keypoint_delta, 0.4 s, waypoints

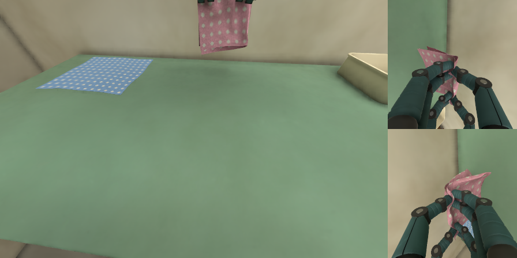R 123 9 475, 4 66 75, -10 75 -65, 0, tips 0 -8 145, 12 6 146, -12 4 147. L 32 9 484, 16 66 73, 6 -75 66, 0, tips 0 5 144, 12 -6 145, -12 -5 147. Base. Head 7 46. Camera 242, 0 72 70, 100 0 0

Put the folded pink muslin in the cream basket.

R501500500t500518491i500488494m500484492 L501500500499497503499503497t500483490i500509496m500517491 B504447500
